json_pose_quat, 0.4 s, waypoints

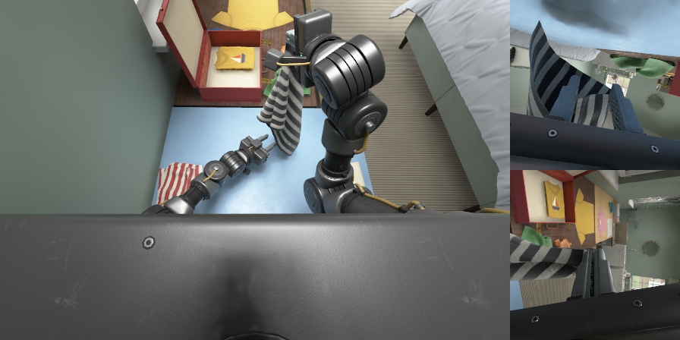R 542 -80 1329, 91 24 -35, 31 20 93, 2. L 562 -61 891, 66 -67 -32, 71 70 1, 38. Base. Head 0 66. Camera 110 0 1617, 41 0 -91, 0 -100 0
{"right": {"position": [0.542, -0.080, 1.329], "rotation": [0.373, 0.465, 0.679, 0.430], "gripper": 0.002}, "left": {"position": [0.562, -0.061, 0.891], "rotation": [0.538, 0.316, 0.749, -0.223], "gripper": 0.038}, "base": [0.000, 0.000, 0.000], "head": [-0.002, 1.153]}

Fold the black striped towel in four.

{"right": {"position": [0.541, -0.080, 1.329], "gripper": 0.001}, "left": {"position": [0.569, -0.068, 0.903], "rotation": [0.537, 0.316, 0.750, -0.223]}}
